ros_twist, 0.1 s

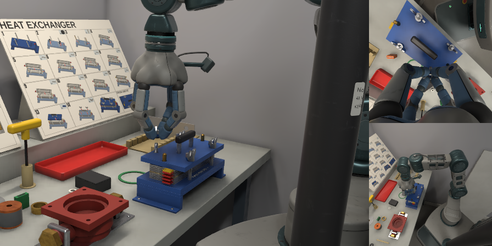R 391 154 132, 0 0 -100, -48 88 0, 11, tips 0 -15 157, 15 0 156, 0 15 156, -16 0 156. Base. Camera -356 491 369, 85 -45 -26, -46 -89 5

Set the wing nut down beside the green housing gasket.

twist: {linear: {x: 0.000, y: 0.000, z: 0.000}, angular: {x: 0.00, y: 0.00, z: 0.00}}
gripper: {position: 0.000}
thumb: {thumb_x: 0.000, thumb_y: 0.000, thumb_z: 0.000}
index: {index_x: 0.000, index_y: 0.000, index_z: 0.000}
middle: {middle_x: 0.000, middle_y: 0.000, middle_z: 0.000}
ring: {ring_x: 0.000, ring_y: 0.000, ring_z: 0.000}
cmd_vel: {linear: {x: 0.000, y: 0.000}, angular: {z: 0.00}}
